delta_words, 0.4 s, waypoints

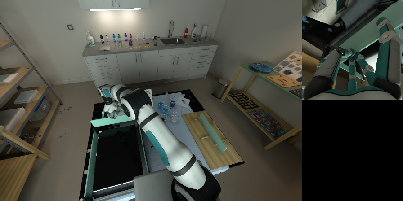R -290 732 566, 5 99 -11, 21 -11 -97, 0, tips 0 -8 146, 89 -29 145, 5 5 149, -6 6 147, -89 -29 145. Base. Camera 961, 0 70 72, 100 0 0

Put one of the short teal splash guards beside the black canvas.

R right 1 down 2 near 2 tipnear 1 tipright 2 open 23t498521486i500500500m482470472r518482482l499500500 B500500500
